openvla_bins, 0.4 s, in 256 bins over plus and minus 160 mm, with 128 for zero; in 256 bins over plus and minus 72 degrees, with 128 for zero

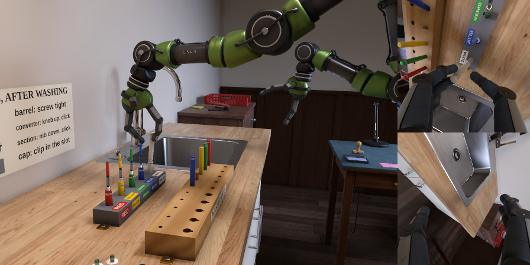R 300 -101 1349, -58 58 57, -53 -80 28, 126, tips 0 -75 146, 12 74 147, -12 74 147. L -150 14 1017, 24 95 18, -97 23 9, 23, tips 0 21 145, 12 -19 146, -12 -19 146. Base. Camera 365, 2 -98 -20

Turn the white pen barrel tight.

128 128 128 128 128 128 255 128 128 128 128 128 128 128 128 128 130 128 125 130 42 110 47 128 127 127 128 130 128 128 130 128 128 128 128
